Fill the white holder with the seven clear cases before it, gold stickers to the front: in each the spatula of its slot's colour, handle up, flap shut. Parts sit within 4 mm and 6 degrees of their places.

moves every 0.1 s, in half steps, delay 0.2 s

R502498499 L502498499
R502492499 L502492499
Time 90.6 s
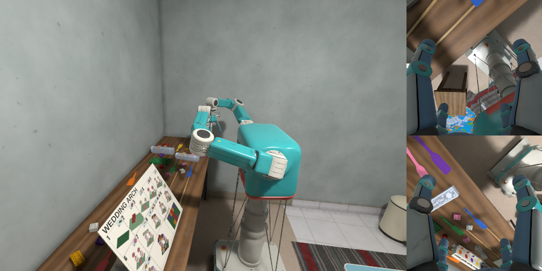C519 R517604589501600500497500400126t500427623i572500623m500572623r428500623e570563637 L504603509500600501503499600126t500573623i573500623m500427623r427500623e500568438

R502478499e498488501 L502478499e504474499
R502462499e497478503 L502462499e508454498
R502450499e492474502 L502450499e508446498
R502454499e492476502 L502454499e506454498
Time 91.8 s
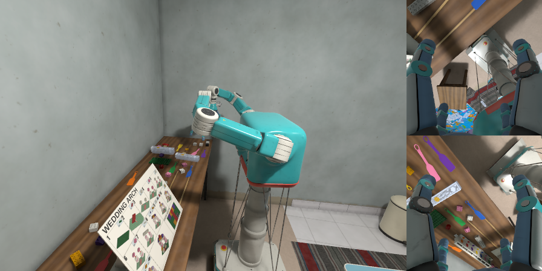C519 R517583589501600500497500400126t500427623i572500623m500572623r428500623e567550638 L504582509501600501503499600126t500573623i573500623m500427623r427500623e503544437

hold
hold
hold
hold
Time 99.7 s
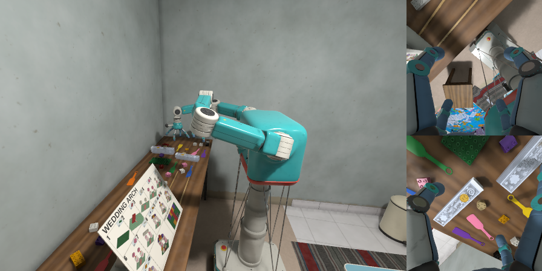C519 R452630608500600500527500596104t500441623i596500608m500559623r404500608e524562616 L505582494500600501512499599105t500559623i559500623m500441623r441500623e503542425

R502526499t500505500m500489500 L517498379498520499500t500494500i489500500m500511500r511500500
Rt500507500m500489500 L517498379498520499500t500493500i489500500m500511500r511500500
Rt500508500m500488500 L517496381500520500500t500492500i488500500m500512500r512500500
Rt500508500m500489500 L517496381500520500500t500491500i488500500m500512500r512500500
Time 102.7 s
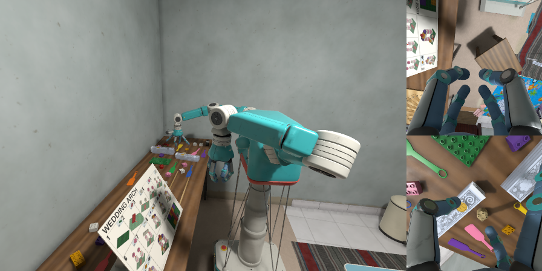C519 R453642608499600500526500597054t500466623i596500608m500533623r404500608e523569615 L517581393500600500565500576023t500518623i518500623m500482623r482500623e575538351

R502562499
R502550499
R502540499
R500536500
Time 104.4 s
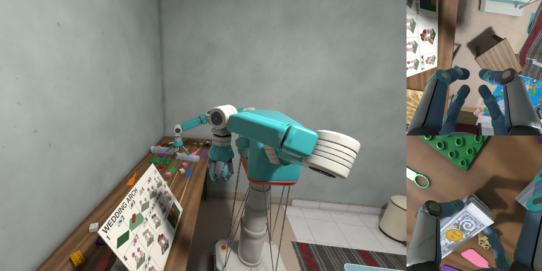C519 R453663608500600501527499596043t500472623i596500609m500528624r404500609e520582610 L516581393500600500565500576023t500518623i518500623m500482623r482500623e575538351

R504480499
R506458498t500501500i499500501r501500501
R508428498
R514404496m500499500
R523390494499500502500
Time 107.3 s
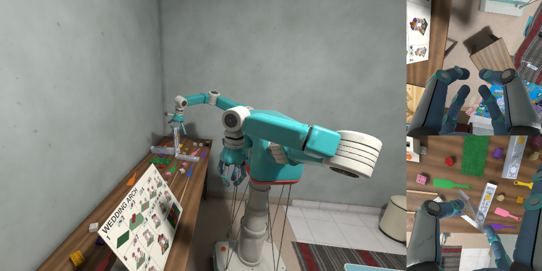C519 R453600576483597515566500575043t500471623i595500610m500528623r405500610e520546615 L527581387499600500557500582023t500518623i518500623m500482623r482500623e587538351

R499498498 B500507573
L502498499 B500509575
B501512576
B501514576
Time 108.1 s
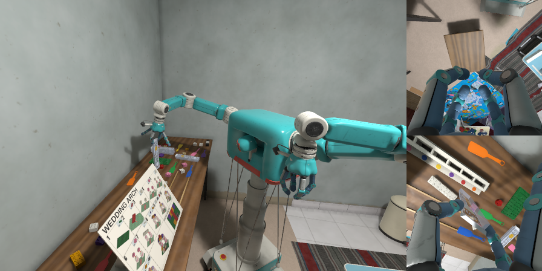C519 R430600514478597507529500596043t500471623i595500610m500528623r405500610e475546579 L577581374500600500516500599023t500518623i518500623m500482623r482500623e645538367

R499498504 B503523541
B502525529
R501498502 L498498499 B501526517
B501527513
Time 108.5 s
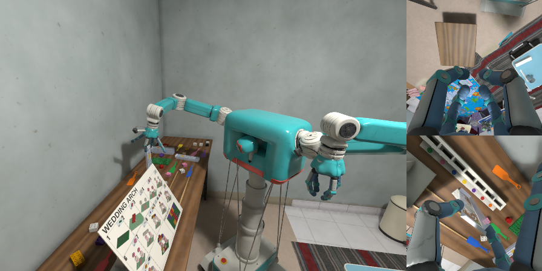C519 R427600490477597503514500599043t500471623i595500610m500528623r405500610e461546559 L594581374499600500501500600023t500518623i518500623m500482623r482500623e665538379

hold
R502496501 L502498499
L500498500
hold
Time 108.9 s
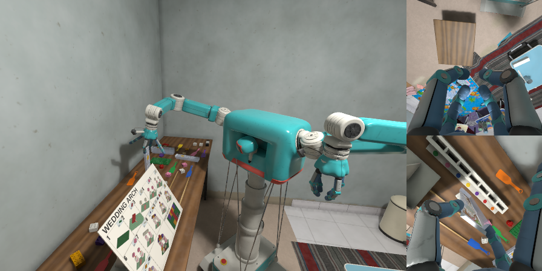C519 R427601486477597503511500599043t500471623i595500610m500528623r405500610e458546555 L596581374500600500499500600023t500518623i518500623m500482623r482500623e668538381

R501498502
hold
hold
R502516501500502500500 B500500500
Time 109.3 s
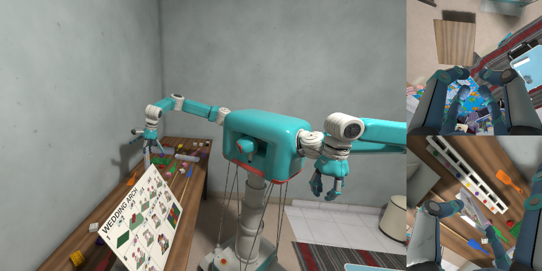C519 R427601487477597503511500599043t500471623i595500610m500528623r405500610e458546555 L596581374500600500499500600023t500518623i518500623m500482623r482500623e668538381

R505534503
R506524500
R501506502
hold
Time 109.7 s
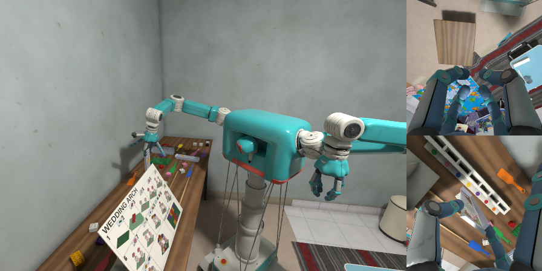C519 R427605487478597503512500599043t500471623i595500610m500528623r405500610e458548555 L596581374500600500499500600023t500518623i518500623m500482623r482500623e668538381

hold
Rt500503499m500496499
Rt500504499i498500502m500494499r502500502
Ri497500503r503500503
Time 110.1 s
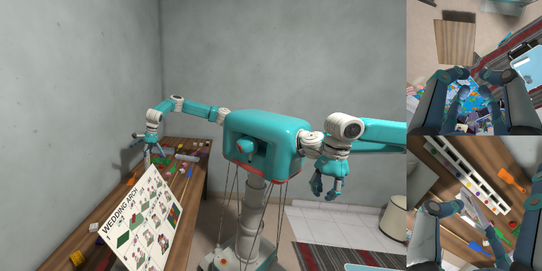C519 R427606487477597503512500599043t500471623i595500610m500528623r405500610e458548555 L596581374500600500499500600023t500518623i518500623m500482623r482500623e668538381

Rt500504499i496500503r504500503
Rm500494498
Ri498500502r502500502
R499498502498502501500t500504499i496500503r504500503
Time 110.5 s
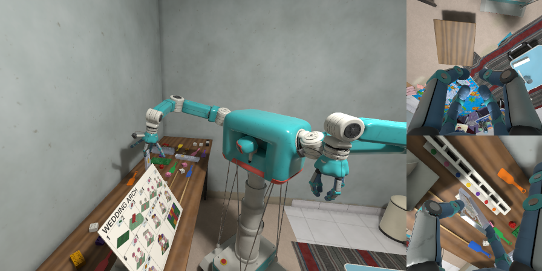C519 R427606487477597503512500599042t500472623i591500613m500527623r409500613e458548555 L596581374500600500499500600023t500518623i518500623m500482623r482500623e668538381

R487500514492502502500
R475504530486500504500
R460510544478498504500
R454512550474500505500
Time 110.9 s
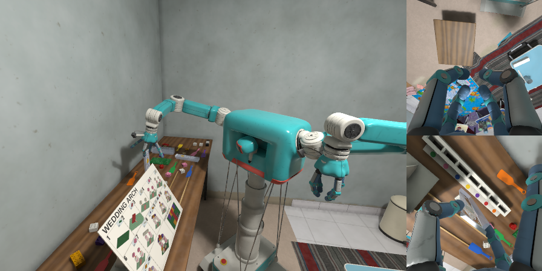C519 R425606488476597499513504599041t500472623i588500615m500527623r412500615e458548557 L596581374500600500499500600023t500518623i518500623m500482623r482500623e668538381

R458510545477500506500
R470508533483500505500
R484510517
R495514505
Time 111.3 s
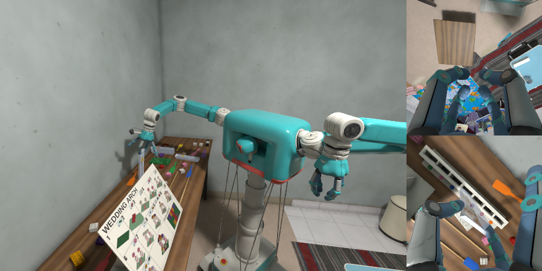C519 R416609498473595483512521597041t500472623i587500616m500527623r413500616e461550571 L596581374500600500499500600023t500518623i518500623m500482623r482500623e668538381

R500518500
R502516501
R502510506
R502506506
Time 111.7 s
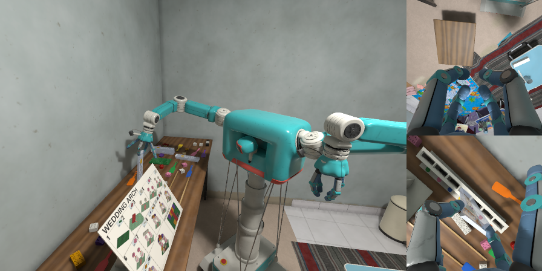C519 R415613499472594481512523597041t500472623i587500616m500527623r413500616e462552573 L596581374500600500499500600023t500518623i518500623m500482623r482500623e668538381

R500508485512500499500
R496512462524500498500
R495518452526500497500
R497522457522500498500
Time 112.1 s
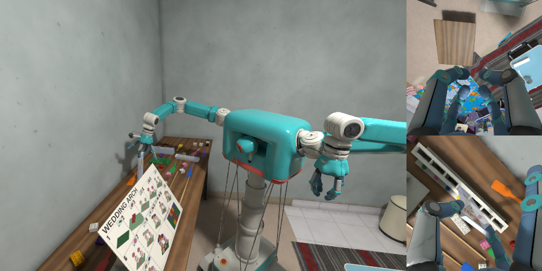C519 R414615497473595487512517598041t500472623i587500616m500527623r413500616e461553571 L596581374500600500499500600023t500518623i518500623m500482623r482500623e668538381

R498522469518500497500
R498518476514500498500
R500516485
R501512496
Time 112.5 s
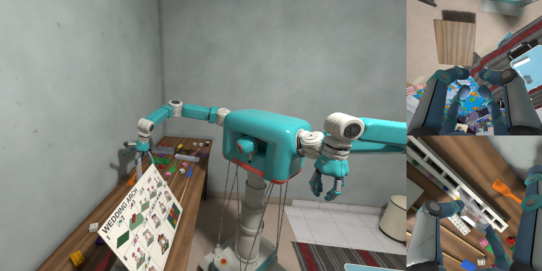C519 R413620489476597502513501599042t500472623i587500616m500527623r413500616e456556555 L596581374500600500499500600023t500518623i518500623m500482623r482500623e668538381

R501506502
hold
hold
Rt500503499m500496499
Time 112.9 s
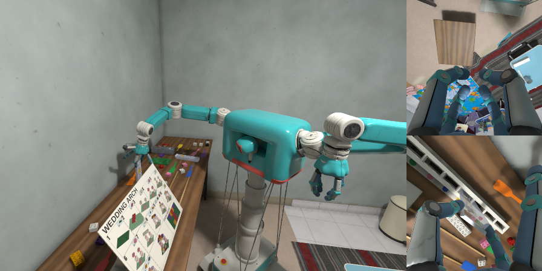C519 R413623488475597504512499599041t500472623i587500616m500527623r413500616e456558551 L596581374500600500499500600023t500518623i518500623m500482623r482500623e668538381

Rt500501500m500499500
Rt500499500m500501500
Rt500498500m500502500
Rt500496500m500503500
Rt500496500m500504500
Rt500498500i503500498m500504500r497500498
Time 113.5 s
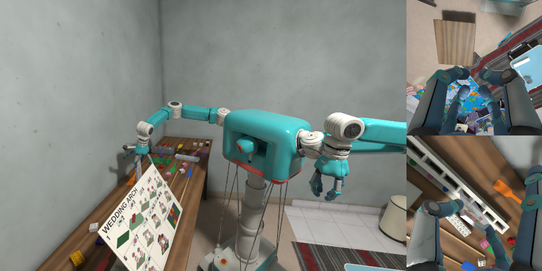C519 R413623488475597504512499599045t500471623i587500616m500529623r413500616e456558551 L596581374500600500499500600023t500518623i518500623m500482623r482500623e668538381

Rt500499500i506500496r494500496
Ri507500495r493500495
R501496502
R502492501i503500497r497500497
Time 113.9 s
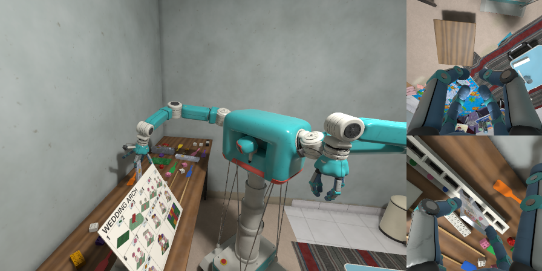C519 R413623488475597504512499599052t500468623i591500613m500532623r409500613e456558551 L596581374500600500499500600023t500518623i518500623m500482623r482500623e668538381

R508470500i503500497r497500497
R514448498
R518438497e505466505
R516442500
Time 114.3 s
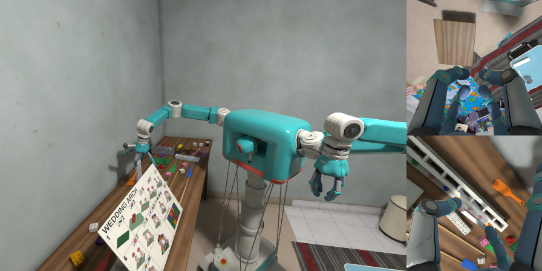C519 R414619488475597504512499599052t500468623i594500610m500533623r406500610e456556552 L596581374500600500499500600023t500518623i518500623m500482623r482500623e668538381

R511462501
hold
hold
hold
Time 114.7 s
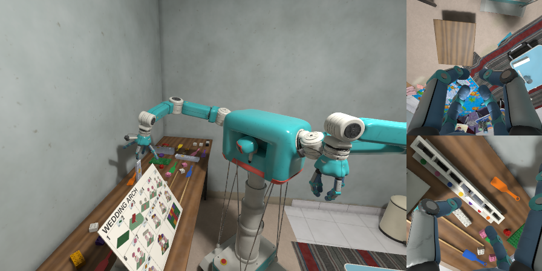C519 R417609488475597504512499599052t500468623i596500609m500533623r404500609e457551553 L596581374500600500499500600023t500518623i518500623m500482623r482500623e668538381

hold
hold
hold
Rt500495501m500504501
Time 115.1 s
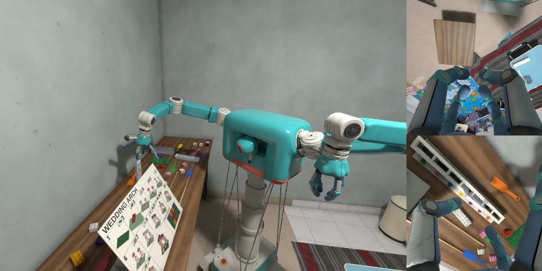C519 R417609488475597504512499599052t500468623i596500609m500533623r404500609e457551553 L596581374500600500499500600023t500518623i518500623m500482623r482500623e668538381

Rt500484503m500516503
Rt500473503m500530502
Rt500466499m500533499
Rt500474497m500527497
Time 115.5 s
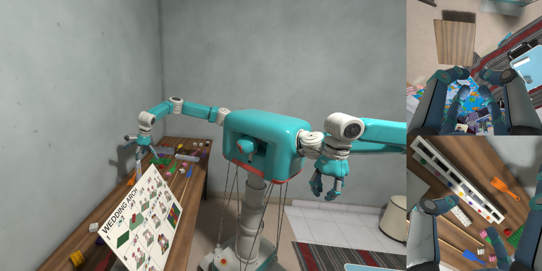C519 R417609488475597504512499599069t500459625i596500609m500541625r404500609e457551553 L596581374500600500499500600023t500518623i518500623m500482623r482500623e668538381

hold
Rt500493498
hold
Rt500499500
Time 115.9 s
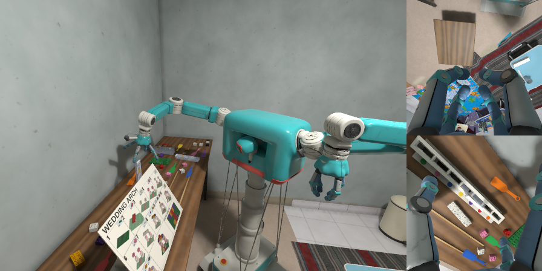C519 R417609488475597504512499599126t500429623i596500609m500571624r404500609e457551553 L596581374500600500499500600023t500518623i518500623m500482623r482500623e668538381

Rt500503500m500498500
R505496517500512500500t500513500m500490500
R509492541499528498500m500489500
R517488570499548496500t500511500m500490500
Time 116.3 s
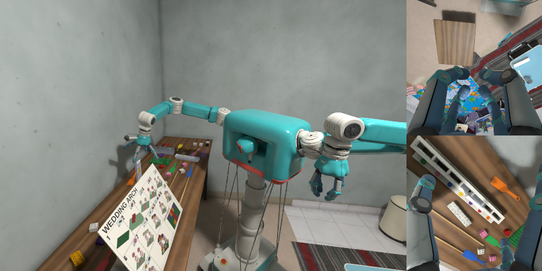C519 R417609488475597504514499599126t500428623i596500609m500571624r404500609e457551553 L596581374500600500499500600023t500518623i518500623m500482623r482500623e668538381

R523488591497564497500t500508500m500490499
R525492601496574495500t500506500m500490499
R526496603496576495500t500505500m500490500
R525506601497576497500t500505500m500488500
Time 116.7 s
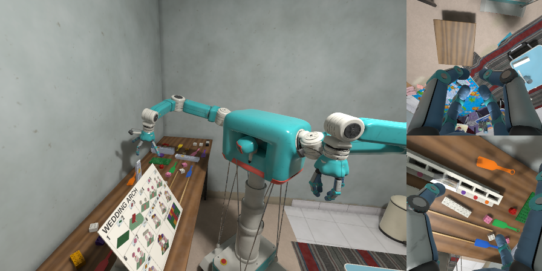C519 R421608504480597512551500586102t500442623i596500609m500558624r404500609e459549563 L596581374500600500499500600023t500518623i518500623m500482623r482500623e668538381

R525516599497576497500t500506500m500488498
R525524593495576497500t500507500m500488496
R525528591495576497500t500508500m500488492
R525530591495576497500t500508499m500487489
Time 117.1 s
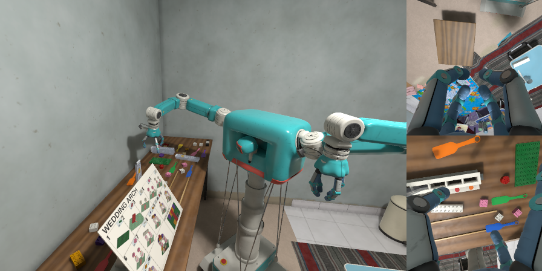C519 R427610526491598517590500544082t500449623i596500609m500544622r404500609e465548578 L596581374500600500499500600023t500518623i518500623m500482623r482500623e667538381

R524530589496576499500t500507497m500488491
R523528585496576499500t500508494m500489495
R521528583494576500500t500510492m500490499
R519530584494576502500t500512491m500495500
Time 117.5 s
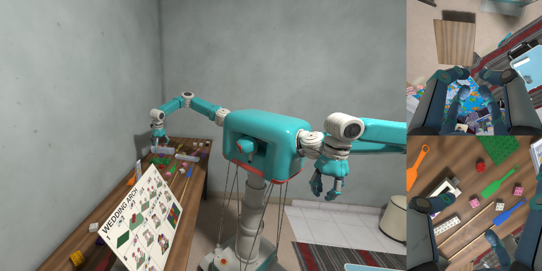C519 R432617545502599515599500488058t500458622i596500609m500529612r404500609e473547592 L596581374500600500499500600023t500518623i518500623m500482623r482500623e667538381

R519530584497574503500t500511493m500495500
R519530584497574503500t500509496m500495500
R516528583497576503500t500506499
R513530586497576503500t500505500
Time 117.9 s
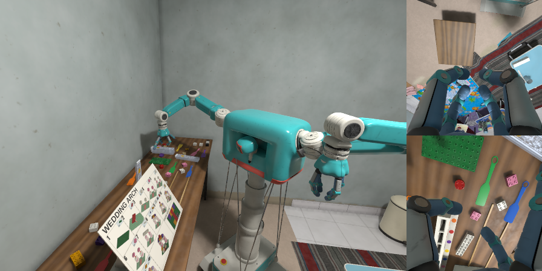C519 R437624563507599509577500436037t500472612i596500609m500522611r404500609e483544602 L596581374500600500499500600023t500518623i518500623m500482623r482500623e667538381

R513530586497574503500t500505500
R511530586497576505500t500503499m500498499e532494520
R511528584499576504500t500505497i498500502m500494496r502500502e528498517
R511528584499576504500t500501500i501500500m500499500r499500500
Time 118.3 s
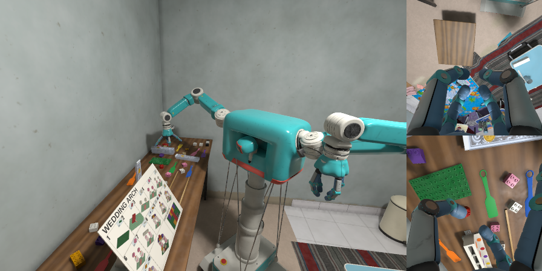C519 R440631582508600502530500404027t500478612i596500609m500518612r404500609e492541607 L596581374500600500499500600023t500518623i518500623m500482623r482500623e667538381

R512530588501574504500t500503499i499500501m500496498r501500501
R510530589501574504500t500501502i501500499m500503502r499500499
R508530591501576504500t500501501
R508528591503574503500
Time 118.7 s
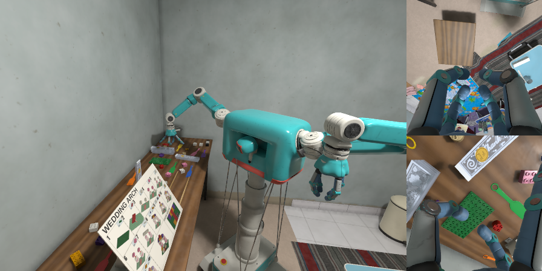C519 R443638601505600499473500404021t500481610i595500610m500515610r405500610e497540610 L596581374500600500499500600023t500518623i518500623m500482623r482500623e668538381

R510528591503574503500i503500497r497500497
R511530592503576503500m500501500
R511530592503576503500
R510528591505574503500
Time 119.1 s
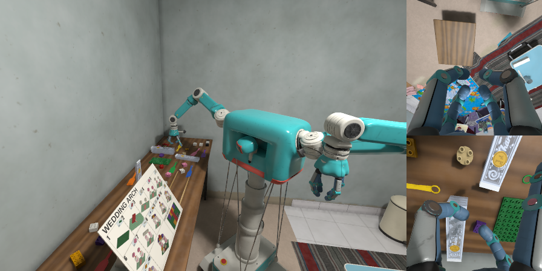C519 R445645621501600499424500434023t500482611i594500610m500518611r406500610e496541610 L596581374500600500499500600023t500518623i518500623m500482623r482500623e668538381

R512526588504570501500
R510522574502558501500
R506516554502542501500
R504508528502524501500
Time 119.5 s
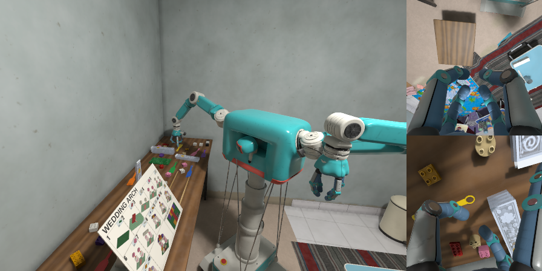C519 R447651640500600502401500483023t500482611i594500610m500518611r406500610e490546608 L596581374500600500499500600023t500518623i518500623m500482623r482500623e668538381

R503502510
hold
hold
hold
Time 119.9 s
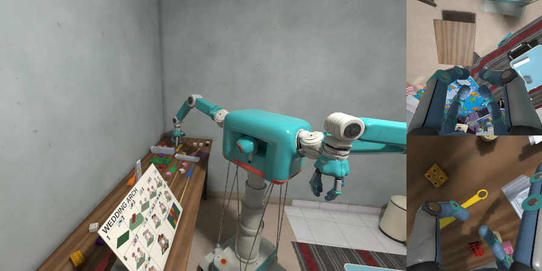C519 R448653646499600503400500498023t500482611i594500610m500518611r406500610e486551606 L596581374500600500499500600023t500518623i518500623m500482623r482500623e668538381

hold
R499498498
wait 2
R498520501500494500500
R496542501500486500500e481540497
R495558504499480498500e478556494
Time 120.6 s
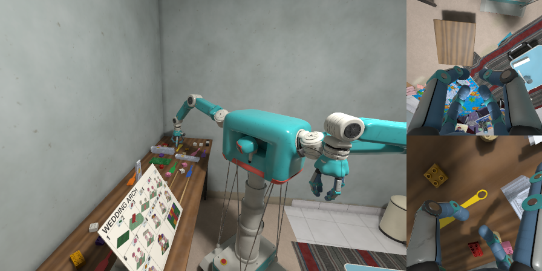C519 R448653646499600503400500498023t500482611i594500610m500518611r406500610e486550606 L596581374500600500499500600023t500518623i518500623m500482623r482500623e668538381

R497566505499478498500
R496558499500486500500
R498544501501494502500
R500530500
